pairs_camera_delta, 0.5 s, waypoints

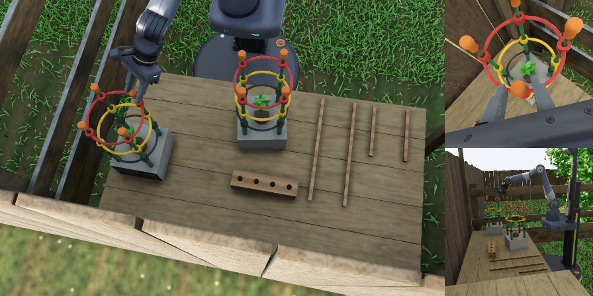R -261 -162 1144, -37 67 64, -69 -66 29, 38. Base. Camera 2087, -8 -33 -94

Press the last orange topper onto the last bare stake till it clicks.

position x=+3 y=-10 z=-15 rotation rx=+0.0 ry=+0.1 rz=+0.0 grip=+6 | base forward=+0 left=+0 turn_left=+0.0
